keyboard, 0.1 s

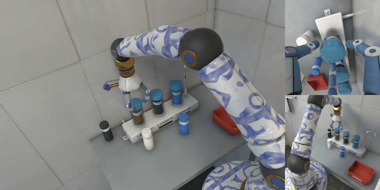R -124 583 671, 1 100 1, 26 -1 97, 66, tips 0 -41 146, 36 21 146, -35 20 146. Base. Camera 756, -10 63 77, 99 15 0

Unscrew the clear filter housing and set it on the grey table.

> e11 x10 thumb 0 1 0 index -1 -1 0 middle 1 0 0
